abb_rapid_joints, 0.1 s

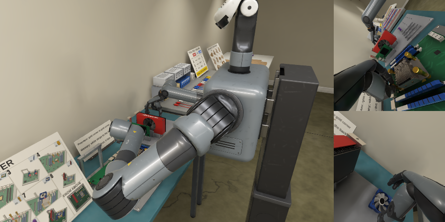R joints 7 43 -3 95 37 -61 11, 584 -441 55, 0 1 -100, 100 -5 0, 76, tips 17 0 123, 28 93 125, 6 93 125, -13 41 67. L joints 38 48 -63 118 40 -45 -8, 515 6 81, 34 1 -94, -20 98 -6, 1, tips 21 -38 122, 24 -58 125, 6 -52 122, -13 -40 58. Torso joints 711. Base. Camera -32 741 702, 37 -83 -43, -91 -41 0
T_ROB_R: MoveAbsJ [6.7,42.6,-2.8,94.6,36.8,-61.5,11.3], vmax, fine, tool0;
T_ROB_R: g_MoveTo 75.7;
T_ROB_R: Set_thumb [16.7,0.5,123.4];
T_ROB_R: Set_index [27.8,92.6,124.9];
T_ROB_R: Set_middle [5.6,92.8,124.5];
T_ROB_R: Set_ring [-13.1,40.6,67.0];
T_ROB_L: MoveAbsJ [37.6,48.5,-62.6,117.7,40.0,-45.2,-7.5], vmax, fine, tool0;
T_ROB_L: g_MoveTo 0.9;
T_ROB_L: Set_thumb [21.1,-37.8,122.1];
T_ROB_L: Set_index [24.5,-58.2,125.0];
T_ROB_L: Set_middle [5.6,-52.0,121.9];
T_ROB_L: Set_ring [-13.3,-40.2,58.4];
Set_torso [710.9];
Set_base [0.0,0.0,0.0];

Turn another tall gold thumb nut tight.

T_ROB_R: MoveAbsJ [6.7,42.6,-2.8,94.5,36.9,-61.5,11.3], vmax, fine, tool0;
T_ROB_R: g_MoveTo 75.8;
T_ROB_R: Set_thumb [16.3,0.5,124.0];
T_ROB_R: Set_index [27.7,92.8,124.9];
T_ROB_R: Set_middle [5.6,93.0,124.5];
T_ROB_L: MoveAbsJ [47.3,53.0,-67.1,114.3,68.9,-39.0,-35.3], vmax, fine, tool0;
T_ROB_L: g_MoveTo 0.0;
T_ROB_L: Set_thumb [18.5,-60.8,112.0];
T_ROB_L: Set_index [23.5,-41.9,118.8];
T_ROB_L: Set_middle [5.6,-45.9,119.2];
T_ROB_L: Set_ring [-13.2,-40.6,57.6];
Set_base [-0.1,0.0,0.0];
